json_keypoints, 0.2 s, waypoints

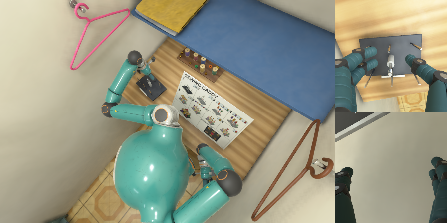R 266 -113 109, 17 -99 -1, 35 7 -93, 126, tips 0 -75 146, 12 74 147, -12 74 147. L -117 550 130, 11 14 -98, 64 -77 -3, 47, tips 0 33 145, 12 -31 146, -12 -31 147. Base. Camera 166 38 1073, -15 28 -95, 99 10 -13
{"right": {"points": [246.3, 4.9, 110.8, 240.8, -118.6, 177.4, 292.1, -108.1, 41.0], "thumb": [0.0, -74.9, 145.6], "index": [11.5, 73.6, 146.7], "middle": [-11.5, 73.6, 146.7]}, "left": {"points": [-131.0, 533.4, 248.2, -96.0, 524.8, 129.0, -138.7, 575.7, 131.3], "thumb": [0.0, 32.5, 145.4], "index": [11.5, -31.5, 146.4], "middle": [-11.5, -30.7, 146.7]}, "base": [0.0, 0.0, 0.000]}

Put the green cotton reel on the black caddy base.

{"right": {"points": [246.4, 5.3, 110.6, 240.8, -118.3, 177.2, 292.1, -107.8, 40.8]}, "left": {"points": [-92.5, 559.0, 247.6, -59.1, 551.1, 127.8, -109.4, 595.5, 129.7], "thumb": [0.0, 32.7, 145.4], "index": [11.5, -31.5, 146.1], "middle": [-11.5, -30.6, 146.0]}, "base": [-0.1, 0.0, 0.000]}
